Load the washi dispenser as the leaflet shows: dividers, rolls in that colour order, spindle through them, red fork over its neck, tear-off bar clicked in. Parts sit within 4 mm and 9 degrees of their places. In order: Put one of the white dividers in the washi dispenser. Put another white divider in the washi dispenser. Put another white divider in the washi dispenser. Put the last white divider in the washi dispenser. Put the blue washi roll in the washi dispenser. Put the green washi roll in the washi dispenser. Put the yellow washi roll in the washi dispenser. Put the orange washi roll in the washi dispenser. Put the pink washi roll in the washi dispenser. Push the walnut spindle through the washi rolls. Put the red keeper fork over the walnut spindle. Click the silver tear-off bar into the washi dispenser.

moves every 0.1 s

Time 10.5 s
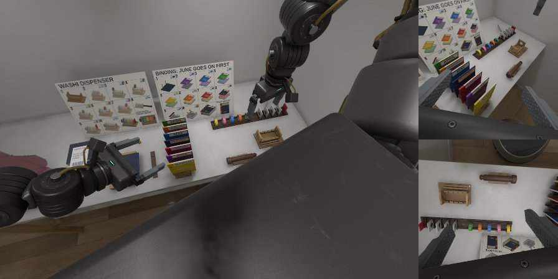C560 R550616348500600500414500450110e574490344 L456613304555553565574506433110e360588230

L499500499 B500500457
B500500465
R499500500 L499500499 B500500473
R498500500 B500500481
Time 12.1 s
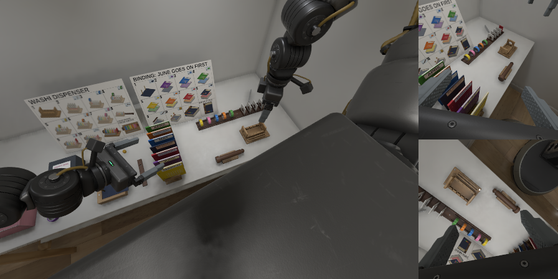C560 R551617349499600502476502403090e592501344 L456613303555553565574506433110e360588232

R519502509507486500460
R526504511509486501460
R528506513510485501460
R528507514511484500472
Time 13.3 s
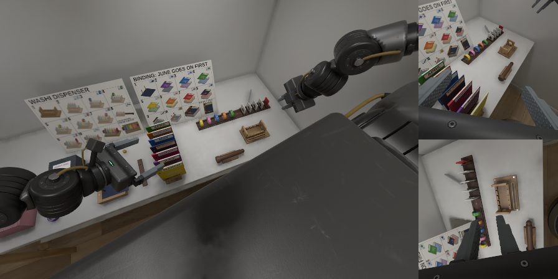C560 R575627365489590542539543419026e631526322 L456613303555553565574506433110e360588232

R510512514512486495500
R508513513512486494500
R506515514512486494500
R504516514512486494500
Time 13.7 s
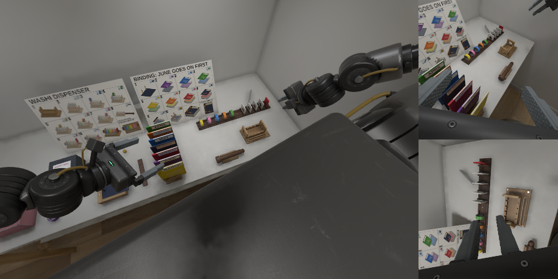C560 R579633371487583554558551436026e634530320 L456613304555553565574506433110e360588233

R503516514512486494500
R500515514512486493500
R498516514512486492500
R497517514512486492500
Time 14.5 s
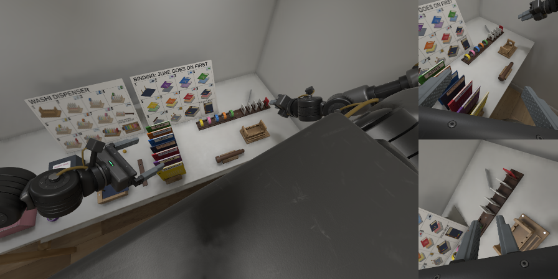C560 R576647382480567571586547480026e635552322 L456613303555553565574506433110e360588232

R489518515510486489500
R487518515510487489500
R486518515509487489500
R485517516508487489500
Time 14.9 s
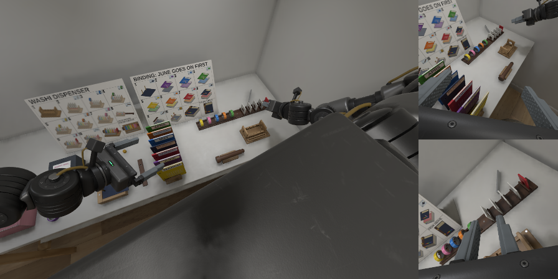C560 R571654389476561575594533503026e632565323 L456613304555553565574506433110e360588233

R483518516508487488500
R482518516508487487500
R481517517507487487500
R482516517506488487500
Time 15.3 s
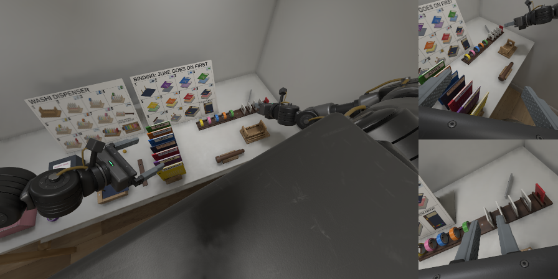C560 R563662396473558577596515523026e628577324 L456613304555553565574506433110e360588233

R483515515505489489500
R485513513504490490500
R490509509503493493500
R494504505502496496500
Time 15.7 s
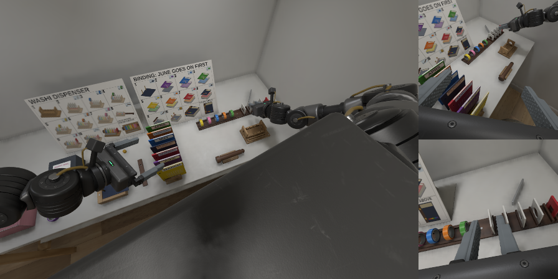C560 R558667400470557576594502535026e623585326 L456613303555553565574506433110e360588232

R498502501
hold
R500500500
hold
hold
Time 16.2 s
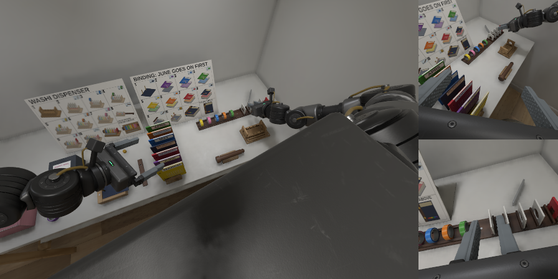C560 R558667401470557576593501536026e622585326 L456613304555553565574506433110e360588233

R498507504499500499500
R496516509
R494521512
R494523512499500499500
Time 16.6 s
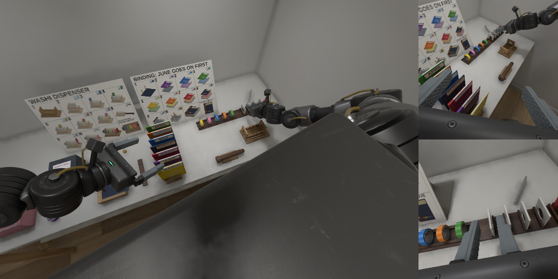C560 R556673404471558576593500536026e619590327 L456613304555553565574506433110e360588233

R494523512498500499500
R494523512
R494521513499501500500
R495522512498501499500
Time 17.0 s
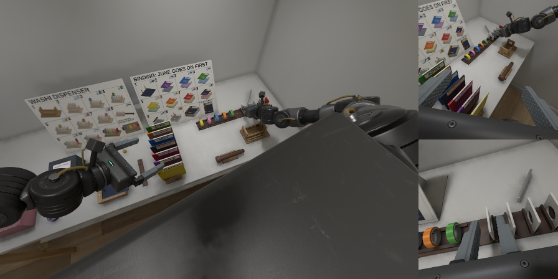C560 R554683410471560575594500535026e612598328 L456613304555553565574506433110e360588233

R495520512
R496518510499500499500
R497511505
hold
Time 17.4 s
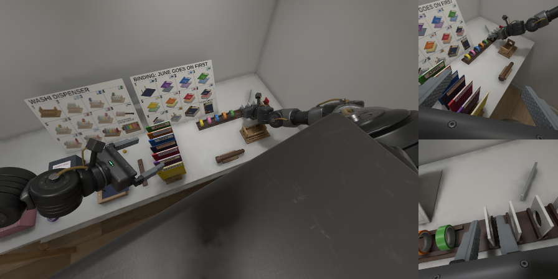C560 R552689413472561574594500535026e606603329 L456613303555553565574506433110e361588232

hold
R500500499500500500474
R500500500
hold
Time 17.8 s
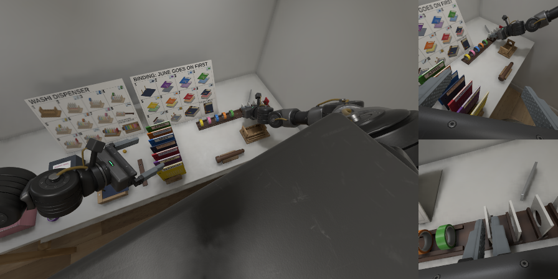C560 R552689413472561574594500535012e605603329 L456613304555553565574506433110e360588233

hold
hold
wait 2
R500488500
R500475498
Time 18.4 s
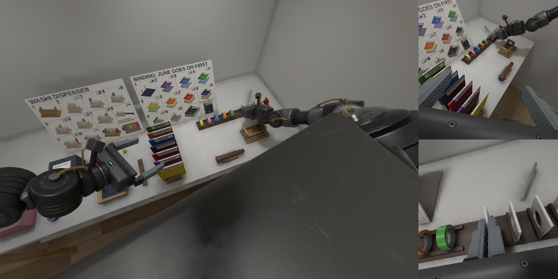C560 R552687413472561574594500535003e606602329 L456613303555553565574506433110e360588232

R502462490500500501500
R503460478500500502500
R504469464501500504500
R505484452501500506500
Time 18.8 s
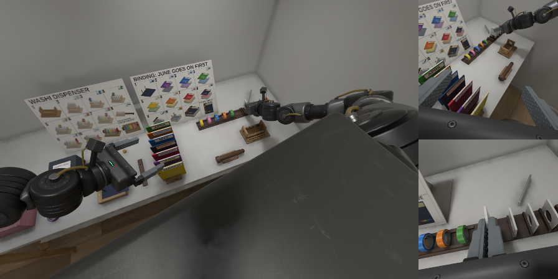C560 R553673405471560574594502535003e617591328 L456613304555553565574506433110e360588232

R506496445502499506500
R506501445502499506500
R506506447502500506500e511503482
R505511453501500506500
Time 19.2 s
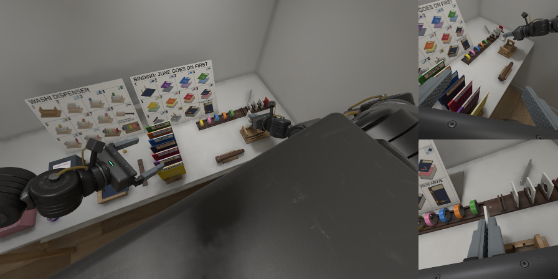C560 R556672383466557575593509536003e624589320 L456613304555553565574506433110e360588233

R503520466501500504500
R502527483
R500523494
R500515498
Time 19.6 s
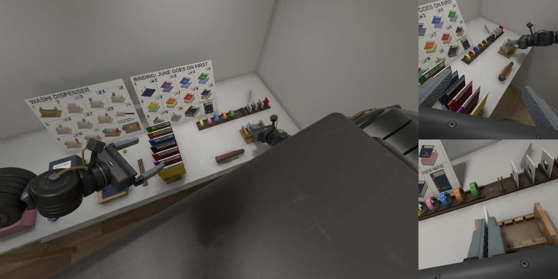C560 R556681374463554576593512536003e623596316 L456613304555553565574506433110e360588232

hold
hold
hold
R500500500
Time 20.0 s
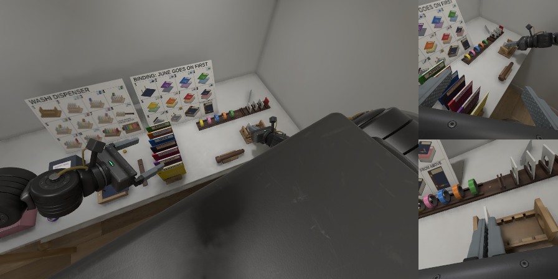C560 R557683374464555575593512536003e623597315 L456613304555553565574506433110e360588232

hold
R500502500
R500504500500500501500
R500504500
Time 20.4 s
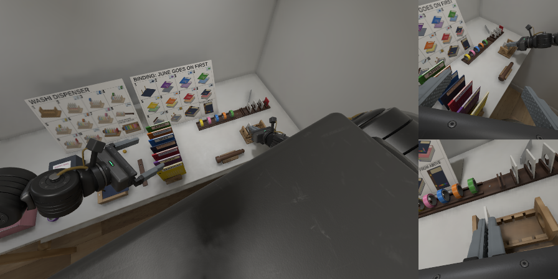C560 R557684374463554575592513536003e622598315 L456613303555553565574506433110e360588232

R501503500
R502502500501500499500
R502502499501500497500
R501501499501500495500
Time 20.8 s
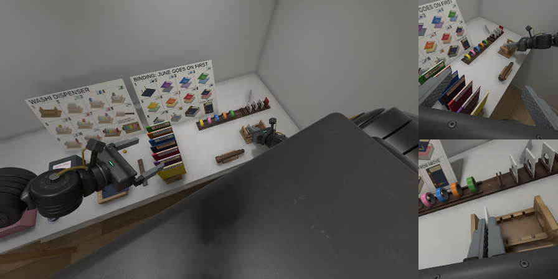C560 R557685374464554576593511536003e622599315 L456613304555553565574506433110e361588232

R500501498502500494500
R499502499501500493500
R499503499498500492500
R498505501496500493500
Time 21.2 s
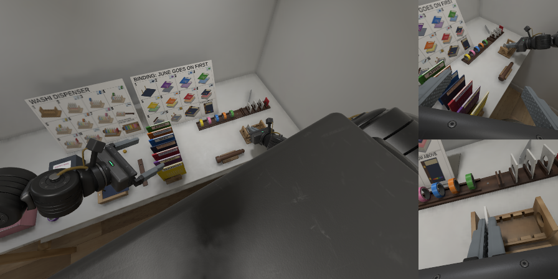C560 R556685374470558576593502536003e621600315 L456613304555553565574506433110e361588232

R499507501496501496500
R499507501497501498500
R500505501
R499503500
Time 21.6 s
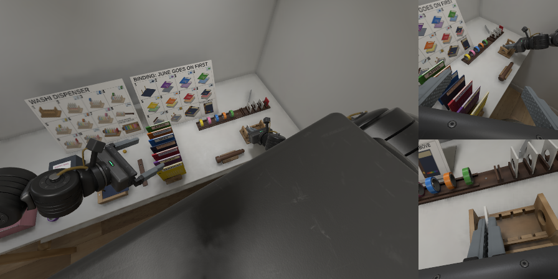C560 R556688374472561574593501535003e620600316 L456613304555553565574506433110e360588232

R499501500
hold
hold
R500500500500500500510
hold
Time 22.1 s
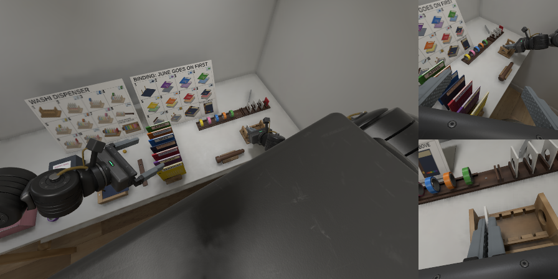C560 R555688374472561574594500535007e620600316 L456613304555553565574506433110e361588232

hold
hold
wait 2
R500488499
R502477501500500500513
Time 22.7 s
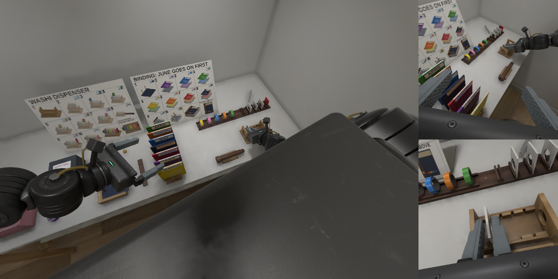C560 R555687374472561574594500535013e620599316 L456613303555553565574506433110e360588232

R505477515
R507485532
R508493547
R509500554500499500500
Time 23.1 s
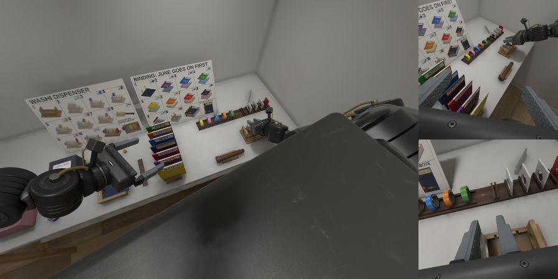C560 R558680385472561574594500535026e622593321 L456613304555553565574506433110e360588233

R510503555
R510503552
R508502545
R506502537500500500500
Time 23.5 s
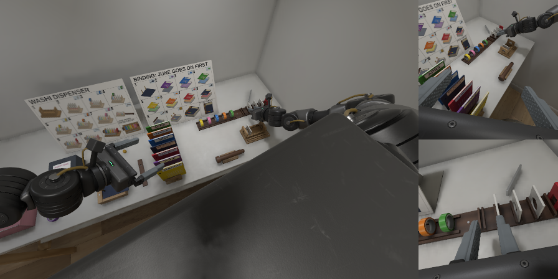C560 R561681404471561574593500536026e617594326 L456613303555553565574506433110e360588232

R504501524
R502500513
R502499505
hold
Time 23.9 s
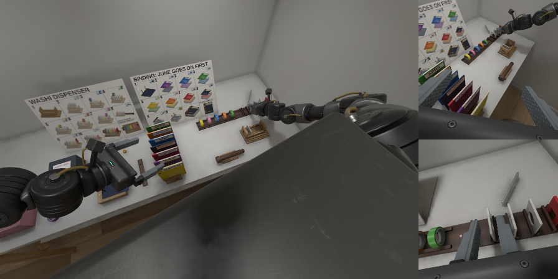C560 R563682413471561574593500536026e614595328 L456613303555553565574506433110e361588232

hold
hold
hold
R498508503
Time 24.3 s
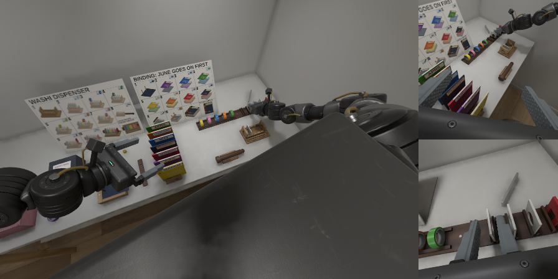C560 R563682413471561574593500536026e614595328 L456613304555553565574506433110e361588232

R497515506
R496519507
R497517507
R497511504
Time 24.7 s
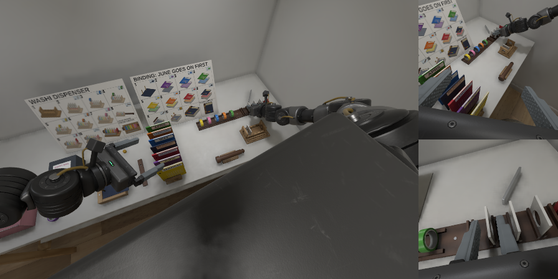C560 R561689416471561574593500536026e608600329 L456613303555553565574506433110e361588232

hold
hold
R500500500500501500474
R500500500
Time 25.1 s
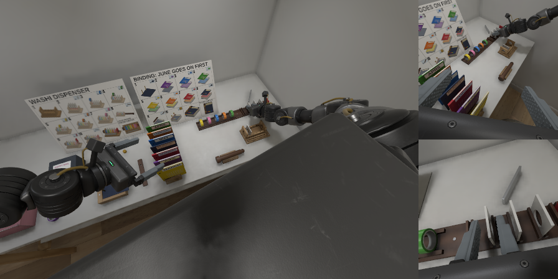C560 R561689416472561574594500535026e607601329 L456613304555553565574506433110e360588233

R500500500500500500500
hold
hold
hold
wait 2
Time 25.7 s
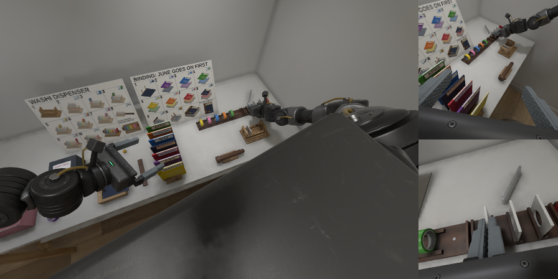C560 R561689416472561574593500536003e607601329 L456613304555553565574506433110e360588232

R500487500
R500474498
R500461489501500502500
R500460477501500503500
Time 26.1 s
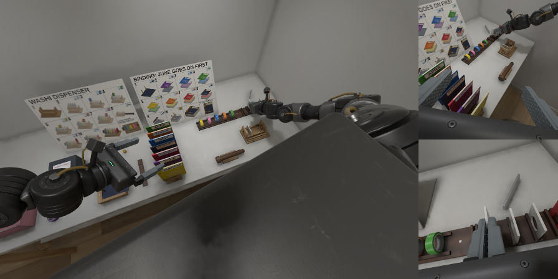C560 R561680415472561574594501535003e613595329 L456613303555553565574506433110e361588232

R500471462501500504500
R500485451501499505500e523480488
R500496444501499506500
R500500443501500506500
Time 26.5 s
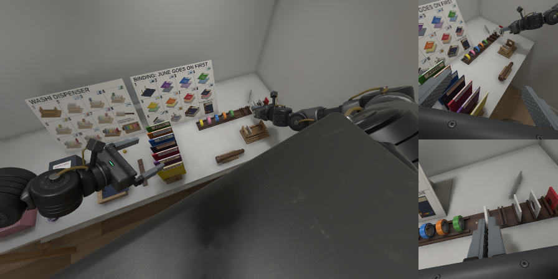C560 R561672397467558575593506536003e623586324 L456613304555553565574506433110e360588232

R500506444501500506500
R499510450502500506500
R500520465
R499527482501500502500
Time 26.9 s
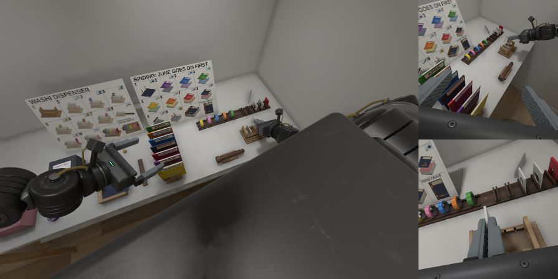C560 R561676378464554576593512536003e626590318 L456613304555553565574506433110e360588233

R500524494
R500515498
R500506500
hold
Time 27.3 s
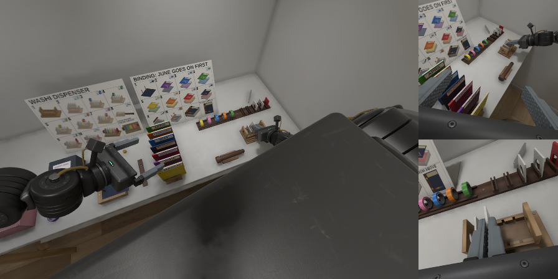C560 R561683376463554576592513536003e624595315 L456613303555553565574506433110e360588232

R500500499
hold
hold
hold
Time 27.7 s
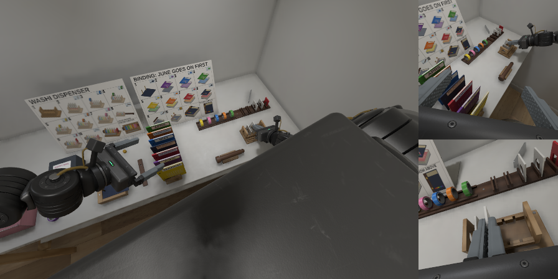C560 R561683376463554576592513536003e624595315 L456613304555553565574506433110e360588232

R500502501
R501505501
hold
R502503501
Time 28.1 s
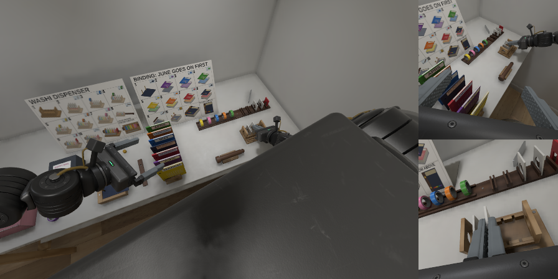C560 R562684376463554576592513536003e623596315 L456613304555553565574506433110e360588232

R502502500500500498500
R501502499501500496500
R500501499502500495500
R500502498502500494500
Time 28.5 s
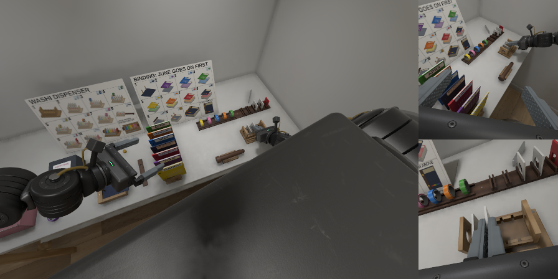C560 R562685376465554576593509536003e623597315 L456613304555553565574506433110e361588232

R499503499499500493500
R498504500497500492500
R498505502496500494500
R499507502497500497500
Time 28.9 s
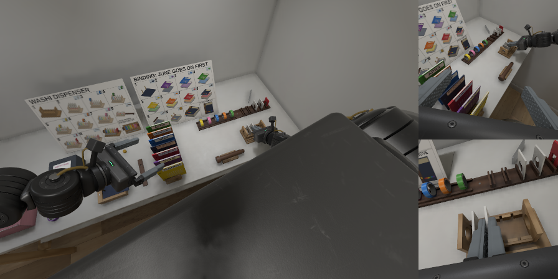C560 R561686376471560575593501536003e622597316 L456613304555553565574506433110e361588232

R499506501
R499504500
hold
hold
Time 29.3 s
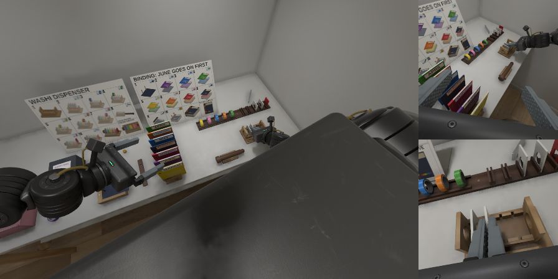C560 R561688376471561574593501536003e621598316 L456613304555553565574506433110e360588232

hold
R500500500499500500510
hold
R500500500500500500500
hold
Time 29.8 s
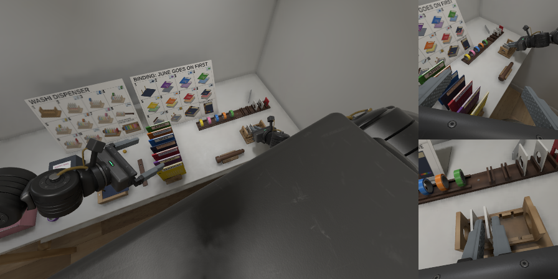C560 R561688376471561574593501536013e622598317 L456613304555553565574506433110e360588232

hold
R500500500
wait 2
R500488499
R502477501500500500513
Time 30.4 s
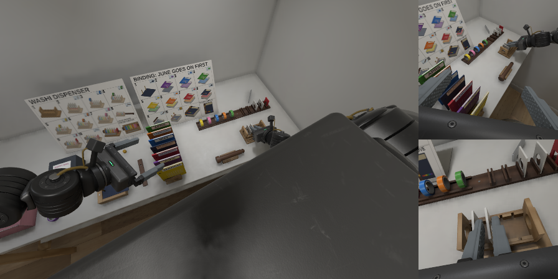C560 R561685376471561574593501536013e622597317 L456613303555553565574506433110e360588232

R506476516
R511485534
R514493549
R515500554
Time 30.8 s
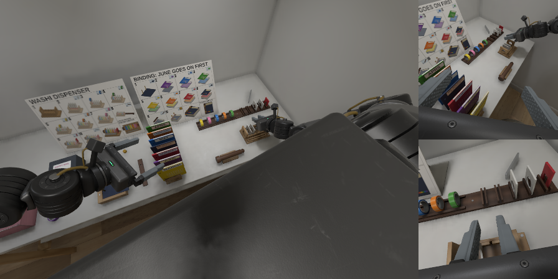C560 R564680388471561574593501536026e624590321 L456613304555553565574506433110e361588233

R516503555
R515503554500501499500
R514501547
R511501538
